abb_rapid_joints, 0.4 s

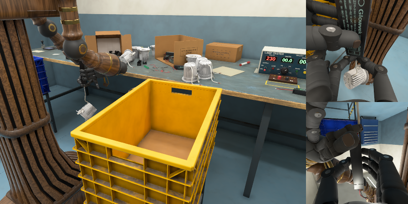R joints -2 -4 69 68 -103 153, 310 12 810, -35 92 -19, -93 -36 0, 20, tips 0 -20 144, 23 17 146, 0 18 146, -23 18 146. L joints 24 -8 25 32 -107 -57, 304 23 738, -78 -52 -36, -55 84 -1, 0, tips 0 8 144, 23 -78 145, 0 -7 147, -23 -80 145. Torso joints 862. Camera -514 -956 1172, 78 47 -42, 51 -86 0
T_ROB_R: MoveAbsJ [-1.9,-4.0,68.9,67.7,-103.2,153.3], vmax, fine, tool0;
T_ROB_R: g_MoveTo 19.6;
T_ROB_R: Set_thumb [0.0,-19.7,144.5];
T_ROB_R: Set_index [23.0,17.4,146.3];
T_ROB_R: Set_middle [0.0,17.7,146.5];
T_ROB_R: Set_ring [-23.0,17.9,145.9];
T_ROB_L: MoveAbsJ [24.5,-7.9,25.3,32.3,-107.3,-57.3], vmax, fine, tool0;
T_ROB_L: g_MoveTo 0.0;
T_ROB_L: Set_thumb [0.0,7.6,143.9];
T_ROB_L: Set_index [23.0,-78.5,145.2];
T_ROB_L: Set_middle [0.0,-7.3,146.9];
T_ROB_L: Set_ring [-23.0,-79.8,144.6];
Set_torso [862.0];

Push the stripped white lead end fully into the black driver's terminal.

T_ROB_R: MoveAbsJ [-2.0,-4.0,68.6,67.3,-103.0,153.1], vmax, fine, tool0;
T_ROB_R: g_MoveTo 4.7;
T_ROB_R: Set_thumb [0.0,9.9,128.8];
T_ROB_R: Set_index [23.0,1.1,140.1];
T_ROB_R: Set_middle [0.0,0.4,140.2];
T_ROB_R: Set_ring [-23.0,1.2,139.3];
T_ROB_L: MoveAbsJ [24.1,-7.8,26.3,32.5,-107.9,-57.0], vmax, fine, tool0;
T_ROB_L: g_MoveTo 0.1;
T_ROB_L: Set_thumb [0.0,-21.4,125.2];
T_ROB_L: Set_index [23.0,-78.4,145.3];
T_ROB_L: Set_middle [0.0,36.5,112.7];
T_ROB_L: Set_ring [-23.0,-79.6,144.7];
